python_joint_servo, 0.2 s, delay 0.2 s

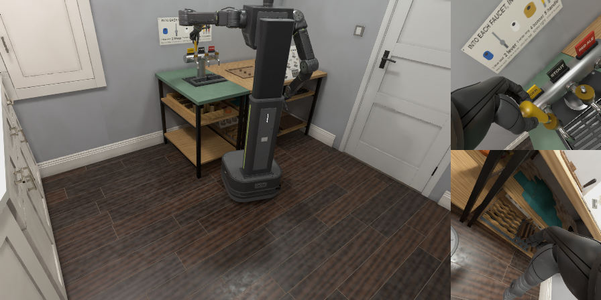R joints -40 13 0 84 1 -12 -2, 164 -299 660, -7 -18 -98, 99 13 -10, 81, tips 13 -10 103, 18 89 104, 3 90 105, -11 90 102, -24 88 86. L joints 84 64 -93 99 53 -63 64, 577 349 1081, -1 0 -100, -95 -32 1, 22, tips 13 -20 104, 20 -55 106, 5 -55 105, -9 -34 54, -18 -33 49. Torso joints 861. Base. Camera -1615 748 1515, 80 -25 -55, -27 -96 5
right.servo_j([-0.698, 0.222, 0.003, 1.463, 0.020, -0.204, -0.030])
right.gripper.move(0.081)
right.move_thumb(0.013, -0.010, 0.103)
right.move_index(0.018, 0.089, 0.104)
right.move_middle(0.003, 0.090, 0.105)
right.move_ring(-0.011, 0.090, 0.102)
right.move_little(-0.024, 0.088, 0.086)
left.servo_j([1.459, 1.118, -1.619, 1.731, 0.924, -1.095, 1.121])
left.gripper.move(0.022)
left.move_thumb(0.013, -0.020, 0.104)
left.move_index(0.020, -0.055, 0.106)
left.move_middle(0.005, -0.055, 0.105)
left.move_ring(-0.009, -0.034, 0.054)
left.move_little(-0.018, -0.033, 0.049)
torso.move(0.861)
base.move(0.000, 0.000, 0.000)

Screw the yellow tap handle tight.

left.servo_j([1.393, 1.140, -1.519, 1.448, 1.766, -0.861, -0.434])
left.gripper.move(0.007)
left.move_thumb(0.015, -0.044, 0.097)
left.move_index(0.018, -0.042, 0.102)
left.move_middle(0.004, -0.046, 0.101)
left.move_ring(-0.008, -0.034, 0.051)
left.move_little(-0.017, -0.033, 0.046)
